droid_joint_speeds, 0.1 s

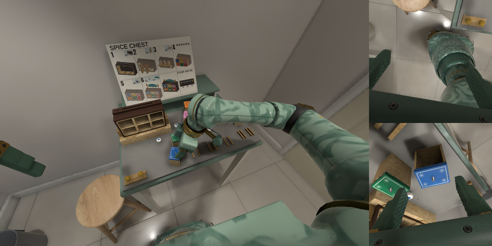R joints 70 39 -72 128 97 -100 48, 393 -72 936, 14 31 -94, -92 39 -1, 70. L joints 146 70 -109 136 161 -119 107, 307 274 1125, 0 0 -100, 0 -100 0, 110. Torso joints 313. Base. Head -16 48. Camera 152 -21 1346, 64 -18 -74, -27 -96 0

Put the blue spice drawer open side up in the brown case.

[0.01, 0.02, 0.01, 0.02, 0.02, 0.00, 0.00, 0.37, 0.00, 0.00, 0.00, 0.01, 0.00, 0.00, 0.01, 0.00, 0.000, 0.000, 0.000, 0.00, 0.00, 0.00]
